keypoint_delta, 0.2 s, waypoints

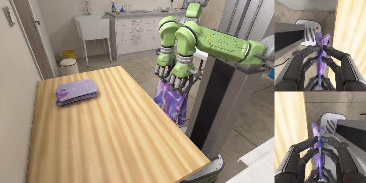R 152 389 685, 7 100 4, 89 -8 45, 3, tips 19 -10 144, 18 8 144, -18 9 144, -18 -9 144. L 207 388 577, 7 100 3, -89 8 -44, 2, tips 18 11 144, 18 -7 143, -18 -8 144, -18 9 144. Base. Camera 518, 1 57 82, 100 -1 0

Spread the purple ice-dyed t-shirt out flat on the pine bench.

R492515496515500507507499503t500522488i500469480m500468480r500532480 L492516496514500507506499503t500477487i500529481m500533479r500468480
